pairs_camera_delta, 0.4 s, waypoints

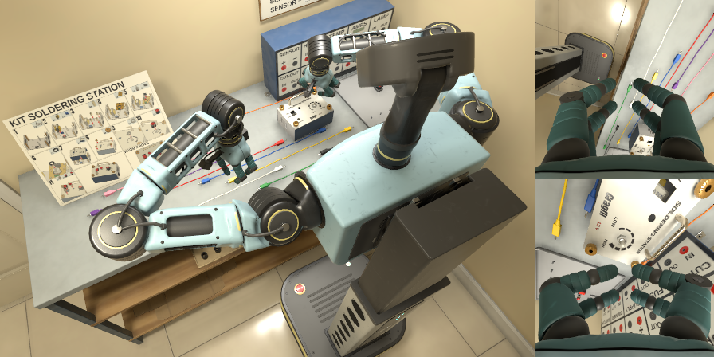R 170 -298 1175, 12 23 97, -88 -42 21, 14, tips 19 -15 109, 19 15 109, -19 15 109, -19 -15 109. L -79 -19 902, 6 54 84, -72 -56 41, 21, tips 18 18 131, 19 -19 131, -19 -19 131, -19 19 131. Base. Camera 963, -5 -54 -84

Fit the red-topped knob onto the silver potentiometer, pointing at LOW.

R: position x=+0 y=+0 z=+0 grip=+64 thumb thumb_x=+0 thumb_y=-37 thumb_z=+23 index index_x=+0 index_y=+38 index_z=+22 middle middle_x=+0 middle_y=+39 middle_z=+23 ring ring_x=+0 ring_y=-39 ring_z=+23 | L: position x=+0 y=+0 z=+0 index index_x=+0 index_y=+0 index_z=+0 middle middle_x=+0 middle_y=+1 middle_z=+0 ring ring_x=+0 ring_y=+0 ring_z=+0 | base forward=+0 left=+0 turn_left=+0.0
